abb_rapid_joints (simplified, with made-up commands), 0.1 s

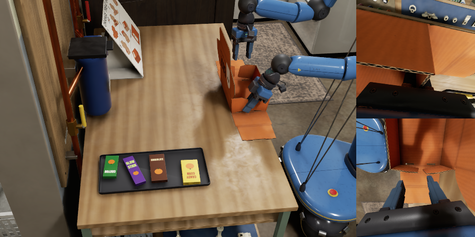R joints -6 16 90 6 -104 87, 531 -141 886, 2 11 -99, 98 19 4, 52. L joints -16 6 83 -8 -62 18, 563 107 803, 48 0 -88, 1 100 0, 7. Torso joints 734. Base. Camera 992 1334 1822, -10 -76 -65, -99 12 1
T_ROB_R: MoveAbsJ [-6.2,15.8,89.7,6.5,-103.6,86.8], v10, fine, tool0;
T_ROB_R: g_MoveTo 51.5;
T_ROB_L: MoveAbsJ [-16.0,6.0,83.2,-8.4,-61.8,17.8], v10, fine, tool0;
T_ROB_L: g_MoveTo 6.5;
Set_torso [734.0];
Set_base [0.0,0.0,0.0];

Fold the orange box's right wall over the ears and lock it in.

T_ROB_R: MoveAbsJ [0.8,7.3,99.3,14.3,-100.3,69.1], v400, fine, tool0;
T_ROB_L: MoveAbsJ [-16.2,5.6,82.3,-8.7,-60.6,18.1], v60, fine, tool0;
T_ROB_L: g_MoveTo 0.0;
Set_base [-0.2,0.0,0.0];
